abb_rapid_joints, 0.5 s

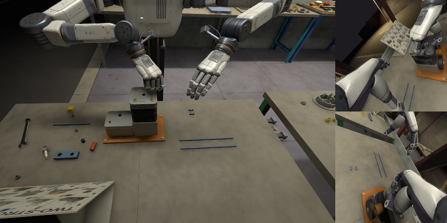R joints 73 37 -82 120 53 -66 41, 470 -13 218, 0 0 -100, 71 70 0, 8, tips 18 30 106, 18 64 108, 6 43 74, -10 40 66, -22 39 59. L joints 103 59 -110 114 81 -33 16, 545 155 273, 12 -13 -98, -69 70 -18, 96, tips 15 19 119, 21 -112 121, 4 -112 122, -12 -113 118, -28 -111 98. Torso joints 731. Base. Camera 992 -20 626, -69 10 -72, 9 99 5
T_ROB_R: MoveAbsJ [72.5,36.7,-81.6,120.2,53.2,-65.8,41.4], vmax, fine, tool0;
T_ROB_R: g_MoveTo 8.3;
T_ROB_R: Set_thumb [18.3,30.2,106.4];
T_ROB_R: Set_index [17.9,63.8,108.2];
T_ROB_R: Set_middle [6.3,43.1,73.5];
T_ROB_R: Set_ring [-9.9,40.4,65.8];
T_ROB_R: Set_little [-21.5,39.2,59.5];
T_ROB_L: MoveAbsJ [103.0,58.5,-110.4,114.1,80.9,-32.5,15.5], vmax, fine, tool0;
T_ROB_L: g_MoveTo 96.0;
T_ROB_L: Set_thumb [15.2,18.6,119.3];
T_ROB_L: Set_index [20.8,-112.0,120.6];
T_ROB_L: Set_middle [4.1,-112.2,122.0];
T_ROB_L: Set_ring [-12.4,-112.7,118.3];
T_ROB_L: Set_little [-28.0,-110.5,98.0];
Set_torso [730.7];
Set_base [0.0,0.0,0.0];

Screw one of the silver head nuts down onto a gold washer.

T_ROB_R: MoveAbsJ [72.7,38.6,-80.8,117.4,55.9,-63.7,36.9], vmax, fine, tool0;
T_ROB_R: g_MoveTo 8.1;
T_ROB_R: Set_thumb [18.7,30.6,106.1];
T_ROB_R: Set_index [17.6,64.0,108.1];
T_ROB_R: Set_middle [6.3,43.2,73.7];
T_ROB_R: Set_ring [-9.9,40.5,65.3];
T_ROB_R: Set_little [-21.2,39.3,59.5];
T_ROB_L: MoveAbsJ [103.0,58.6,-110.4,114.1,81.0,-32.5,15.4], vmax, fine, tool0;
T_ROB_L: Set_thumb [15.2,18.8,119.1];
T_ROB_L: Set_ring [-12.4,-112.9,118.2];
T_ROB_L: Set_little [-28.3,-110.3,97.5];
